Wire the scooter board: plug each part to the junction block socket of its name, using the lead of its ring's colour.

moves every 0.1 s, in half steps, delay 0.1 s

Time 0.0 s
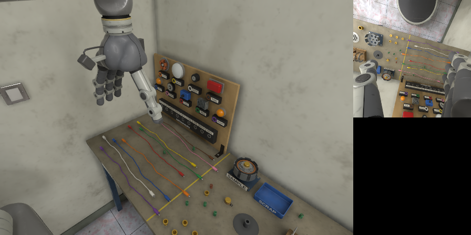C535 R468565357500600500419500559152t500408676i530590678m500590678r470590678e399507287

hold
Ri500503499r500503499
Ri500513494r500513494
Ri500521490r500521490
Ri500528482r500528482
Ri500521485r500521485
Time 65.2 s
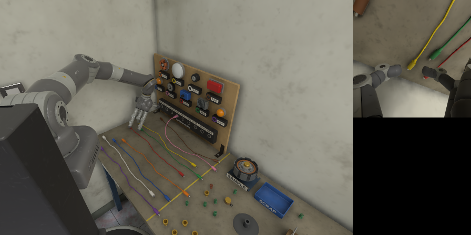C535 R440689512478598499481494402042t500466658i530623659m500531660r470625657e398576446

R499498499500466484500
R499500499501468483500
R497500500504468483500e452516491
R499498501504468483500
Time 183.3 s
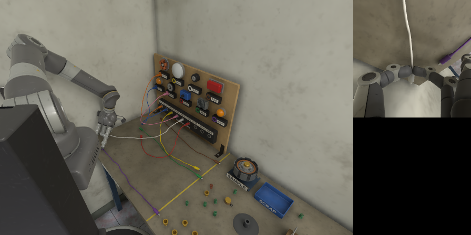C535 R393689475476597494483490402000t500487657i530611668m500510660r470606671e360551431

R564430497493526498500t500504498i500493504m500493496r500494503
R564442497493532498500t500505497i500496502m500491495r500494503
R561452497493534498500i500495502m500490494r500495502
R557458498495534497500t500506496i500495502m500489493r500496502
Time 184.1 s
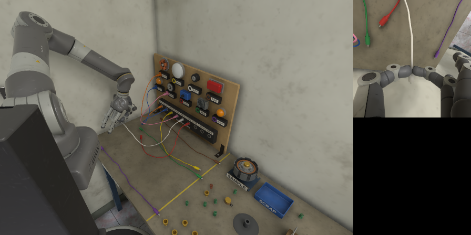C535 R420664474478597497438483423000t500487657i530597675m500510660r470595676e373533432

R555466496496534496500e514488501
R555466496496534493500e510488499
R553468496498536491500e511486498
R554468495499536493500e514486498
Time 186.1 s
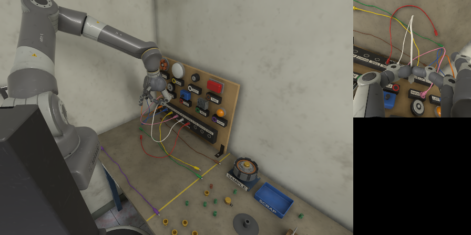C535 R477630469508598515412500548000t500487657i530595676m500510660r470595676e386521430

R569470506507532496500
R583468512507528496500
R588472521507520499500
R582480529506510500500
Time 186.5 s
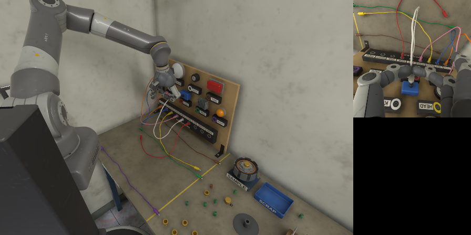C535 R494623471514597518426498567000t500487657i530595676m500510660r470595676e397522433

R566490530
R544498528e539520514
R524500518501500499500t500506497m500490495r500499500e519516510
Rt500504498i500499500m500494496
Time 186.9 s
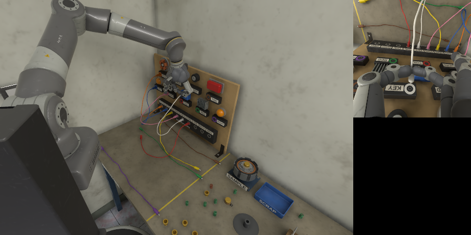C535 R506621477514597519428497569000t500487657i530595676m500510660r470595676e406525435

Rt500503498i500501500m500495497r500500499
Ri500502499r500502499
Rr500503499
R504500504i500502499r500503499
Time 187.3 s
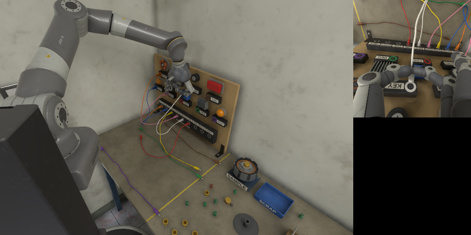C535 R507621478514597519428497569000t500487658i530595676m500510660r470594676e407525436

R509498508
R511498509
R508500509
R507502507
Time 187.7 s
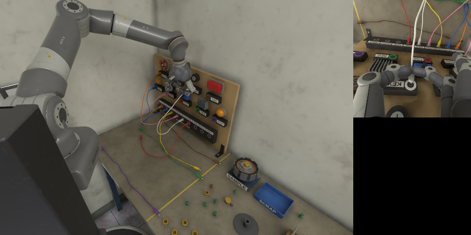C535 R509621479514597519428497569000t500487657i530597675m500510660r470597675e409526436

R505502506
R504502504
R504500504503500500500m500494497
R503498503504500499500
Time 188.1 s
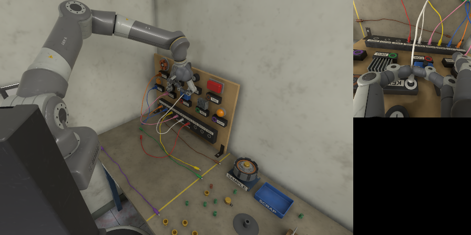C535 R510621480514597519428497569000t500487657i530597675m500510660r470597675e410527436

R501492504506500495500t500504498i500499500m500493496r500499500
R501488504508500491500t500505498i500498501m500492496r500498501
R500486506509500489500t500506497m500491495
R504488507509500492500t500507496m500490494
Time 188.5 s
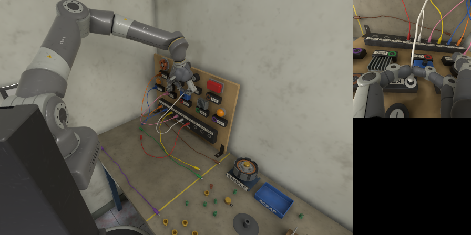C535 R510620480517596523428496569000t500487658i530596675m500510660r470596675e408526436

R509490508506500495500t500508495m500489494
R512494511i500499500
R515496514r500499500
R516498515
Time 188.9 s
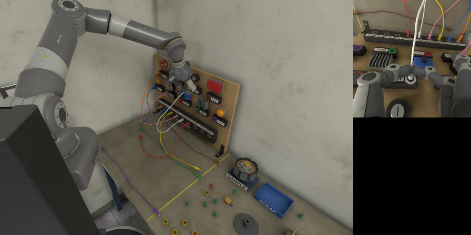C535 R510619481521594527428496569000t500486658i530595676m500510660r470595676e406525435

R516498515
R517498517
R522498518
R523498520
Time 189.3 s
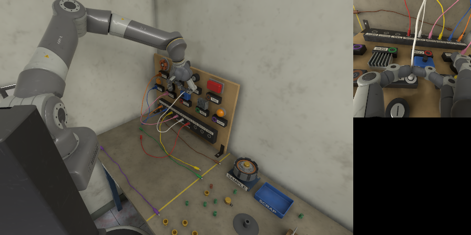C535 R511619481521594527428496569000t500487658i530594676m500510660r470594676e407526436

hold
hold
hold
hold
R515498514t500504498m500494497
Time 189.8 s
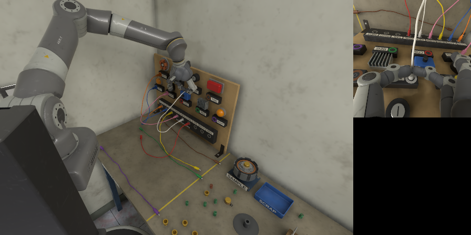C535 R511619481521594527428496569000t500487658i530594676m500510660r470594676e407526436

R505498506t500500501m500499500
R488498492t500498500m500501500
R468498475t500497500m500503500
R439504455t500495500m500505500
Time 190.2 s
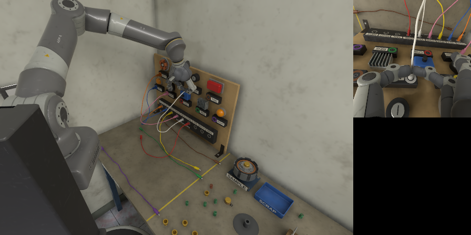C535 R509619480521594527428496570001t500486658i530594676m500510660r470594676e405524435

R421508447500496500500t500497500i500513494m500505500r500513494e430478479
R414522454500490500500t500498500i500517491r500520489
R411536469500482500500t500501500i500517490m500499500r500517490
R415548485501474499500i500516489r500516489
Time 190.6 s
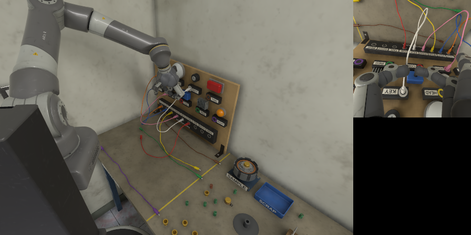C535 R492622470520593529424496565010t500483658i530607670m500515660r470608670e391519430

R418558498504466499500i500514489r500513491e468500491
R420564509504464502500t500501500i500511492e477512501
R423568515504464502500i500507495r500506495
R428570518504466502500
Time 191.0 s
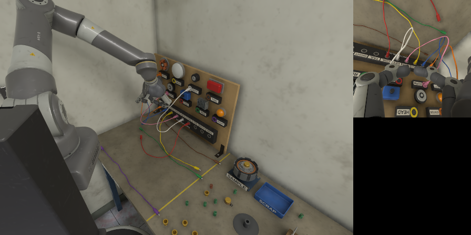C535 R471637471511592537409494541006t500484658i530624658m500513660r470623659e382520428

R431572518504468502500
R437578516504468502500i500501499r500501499e491544524
R442582513504468502500e498554528
R451588511504468502500e507560532
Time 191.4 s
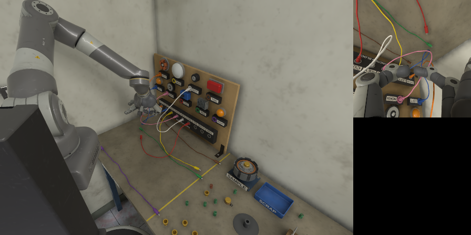C535 R458652474502591540402493520006t500484658i530623659m500513660r470624657e381526431

R457592509503470503500e514568533
R464596505504472504500e519574534
R473598503504474504500e526580533
R482592500503482503500
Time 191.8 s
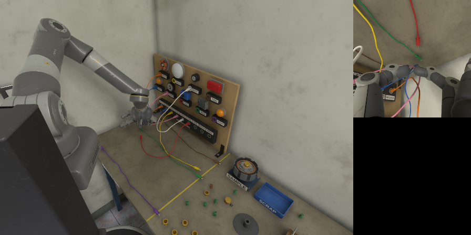C535 R449673476491590542400491497006t500484658i530623659m500513660r470624657e383541439

R487582498501490501500
R493562498
R496542498
R500522497
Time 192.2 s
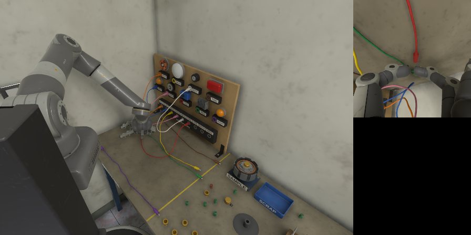C535 R446690476487590542401490490006t500484658i530623659m500513660r470624657e387555443

hold
hold
hold
R494504490489496499500
R490508480476494497500e473504494
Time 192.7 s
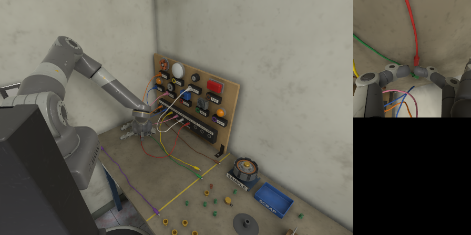C535 R446691475487590542401490491006t500484658i530623659m500513660r470624657e388557444

R489510475472492498500e468510494
R489512478475492498500e478512496
R495516488483496499500
R499520499
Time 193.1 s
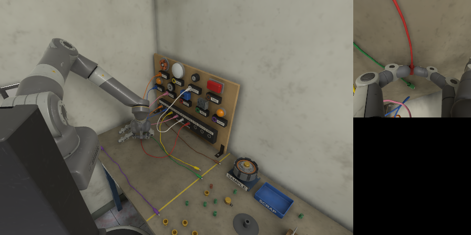C535 R444694470487596524401489487006t500484658i530623659m500513660r470624657e383559442

R498520504
R499514508
R499508514
R499504514
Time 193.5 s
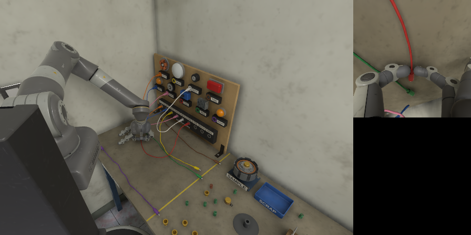C535 R444698471487597521401489487006t500484658i530623659m500513660r470624657e383562443

hold
R498502504
hold
Rt500504501m500495500
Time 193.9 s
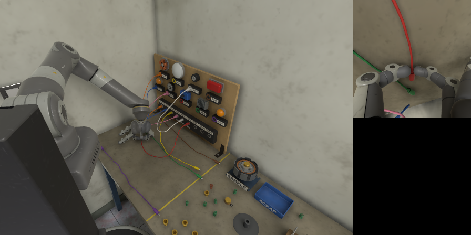C535 R443698473487597521401489487005t500485657i530623659m500513660r470624657e383563443

hold
Rm500495500
Rt500500499i500501499m500497497
Rt500501498i500499501m500495496r500495504
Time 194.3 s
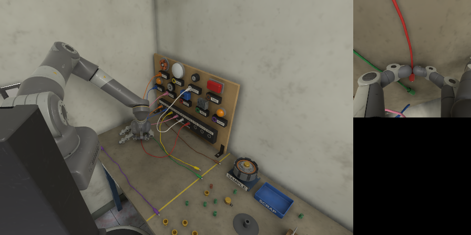C535 R444698473487597521401489487001t500487658i530623659m500512662r470624657e383562443

Ri500497502r500493506
Rt500503499i500497503m500494498r500493506
Ri500497503r500493505
Rt500504499i500494505m500494498r500493505
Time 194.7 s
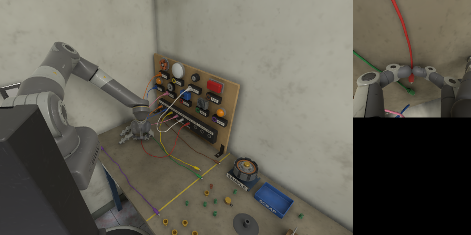C535 R443698473487597521401489487000t500487657i530620661m500510660r470618663e383563443

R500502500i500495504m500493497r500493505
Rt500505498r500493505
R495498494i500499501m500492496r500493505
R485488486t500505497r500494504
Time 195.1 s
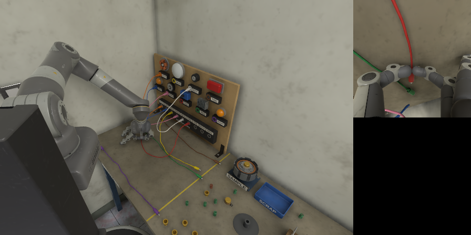C535 R443698472487597521401489487000t500487658i530613667m500510660r470609669e383562443

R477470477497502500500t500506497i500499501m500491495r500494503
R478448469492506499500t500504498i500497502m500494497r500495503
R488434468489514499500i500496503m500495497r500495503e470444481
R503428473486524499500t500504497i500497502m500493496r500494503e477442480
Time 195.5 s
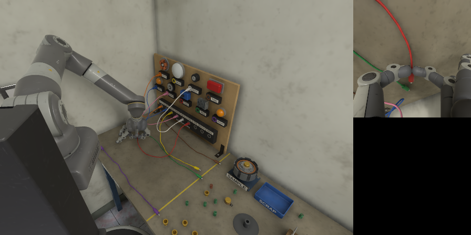C535 R439690467488598518401489491000t500487658i530610669m500510660r470603672e379556441

R513432478487530498500t500505497m500492496e486446481
R519440483492534497500t500506496m500491495e490452482
R521442484493534495500i500499500m500490495r500497501e490456482
R524440484495534494500t500507496i500498501m500489494r500497501e488460481
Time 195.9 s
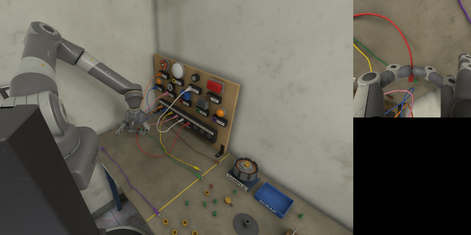C535 R442675462493599513402491515000t500487658i530609670m500510660r470597675e374543436

R525440483496534493500i500497502
R528438483501534492500i500495503
R526436485503534492500
R524438484506534492500i500498501
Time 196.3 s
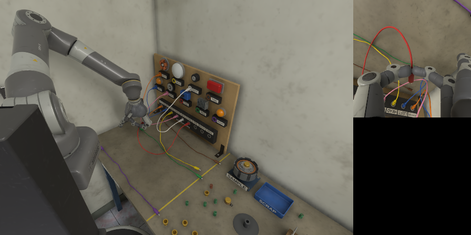C535 R449660458503599514410497543000t500487658i530603673m500510660r470595676e371531430

R523444487507534493500i500498501e482466473
R523450490507534493500
R537458505507528493500
R555468526509522495500
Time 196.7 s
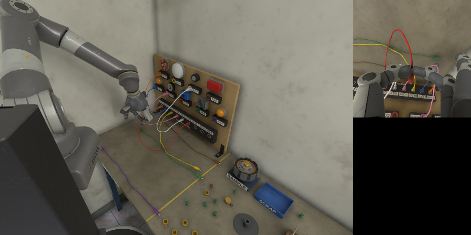C535 R454649456511598517422498562000t500487658i530602673m500510660r470595676e368525425

R569482545506516498500t500506496i500498501m500491495
R576496558t500504497m500495497e550528538
R575504564t500503498m500496498r500501500
R574506565m500495497
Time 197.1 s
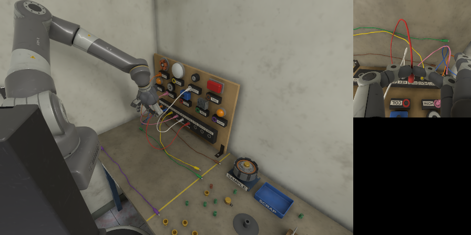C535 R469646467514597519428497570000t500487658i530601674m500510660r470595676e376527430

R574504565t500504497i500499500m500494497
R575504564t500505497m500491495
R570506561t500506497i500499500m500490495r500499500
R560504553i500497501m500489494e554536522
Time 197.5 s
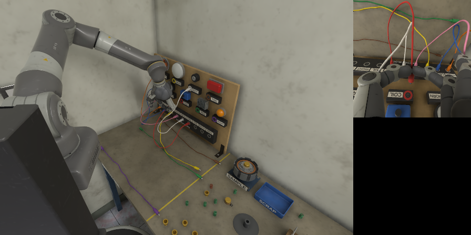C535 R486647482514597519428497570000t500487658i530599675m500510660r470596676e391534438

R548502543t500507496i500496501m500488493
R535500530i500496502
R520500517m500490494
Rt500506497m500491495
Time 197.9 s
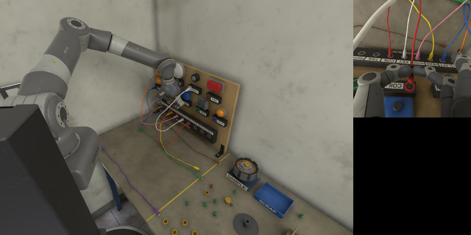C535 R495648490514597519428497569000t500487658i530595676m500510661r470595676e402541442

R499500501t500503498m500494497r500499500
Ri500501499r500501500
Rr500502499
Ri500502499r500503499
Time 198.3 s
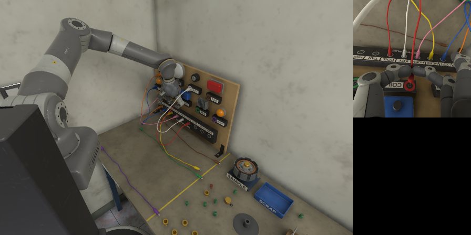C535 R495648491514597520428497569000t500487658i530595676m500510661r470595676e402541442

hold
hold
R507500505
R512500508
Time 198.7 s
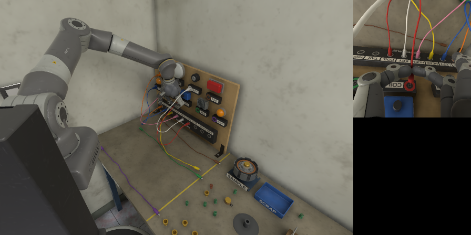C535 R496648491514597520428497569000t500487658i530597675m500510661r470597675e402541442

R512502508
R508502506
R505502506
R505502506
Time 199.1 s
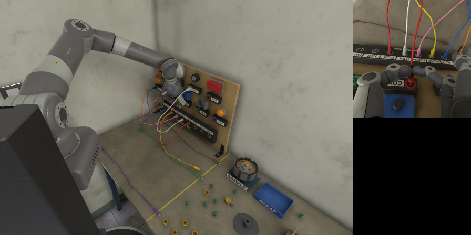C535 R498648492514597520428497569000t500487658i530597675m500510661r470597675e405542442

R504502504
R503500503501500499500
R501494501504500496500t500504498m500493496
R500488503507500493500t500505497i500499500m500492495r500499501
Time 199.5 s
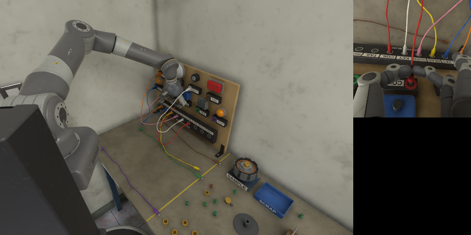C535 R499649493515597520428497569000t500487658i530597675m500510661r470597675e405543443

R501486504510500491500t500506497m500491495r500498501
R501486504510500491500t500507496i500499501m500490494
R505488506507500493500m500489493
R511492509t500508495i500499501m500488493
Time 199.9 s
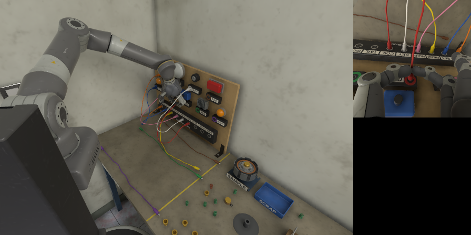C535 R498647493520594526428496569000t500487659i530596676m500510660r470595676e401541442

R512494511
R513496512i500499500
R515494514
R518496514
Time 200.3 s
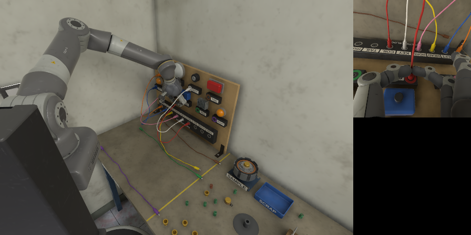C535 R499646494521594527428496569000t500487658i530595677m500510661r470595676e402541442

R518496514
R520496517
hold
hold
R512494511m500488493
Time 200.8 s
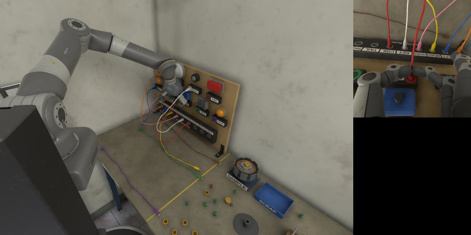C535 R500647494520594526428496569000t500487658i530595676m500510660r470595676e403541442

R503494503t500505497i500508496m500492495r500507496
R491494490t500499499i500519489m500500498r500519489
R473490473t500496499i500523486m500505499r500522486
R455488449t500495500i500520487m500506500r500517489
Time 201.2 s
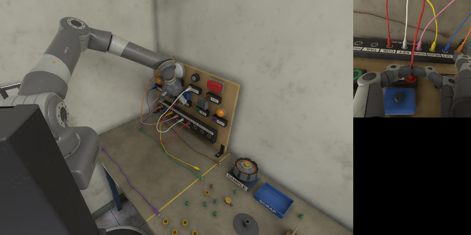C535 R499646494521594527428496569000t500487658i530601673m500510661r470601673e401540442

R444486437i500514490m500506500r500513491e442468479
R442488428i500508493m500503501r500508494
R442488426t500501500m500499500r500506495
R442486423t500504499i500501499m500495498r500501499
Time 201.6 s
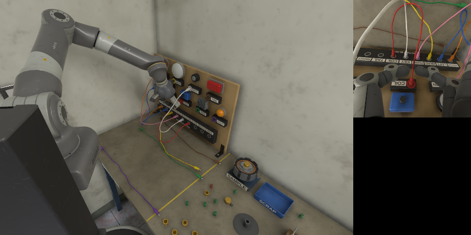C535 R488643481521594528428496569010t500483658i530623659m500516660r470622659e390532437

R440488423t500502500i500503497m500498500r500503497
R437492425t500503499i500503497m500496498r500503497e441470464
R441496427497500500500t500500501i500505496m500500501r500505496
R463504425494496500500r500503497
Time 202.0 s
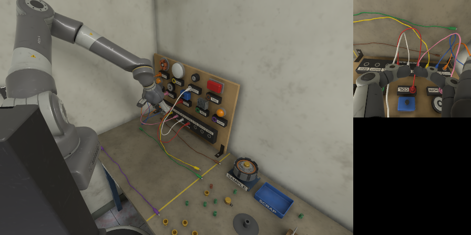C535 R475641463521594528428496569005t500485657i530620661m500513659r470620661e378524429

R495512427494492500500m500501501
R527522446490482504500t500499500i500504496r500505496e535514525
R544528469486472505500r500503497
R546528483483470505500
